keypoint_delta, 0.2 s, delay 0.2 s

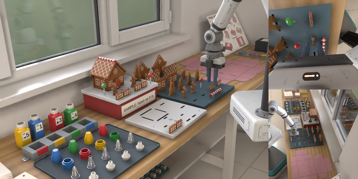R 368 568 1543, 1 100 0, 76 -1 -65, 24. Base. Camera 639, -1 36 93, 100 4 0

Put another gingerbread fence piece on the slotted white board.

R500521499499501500499501500 B500500500
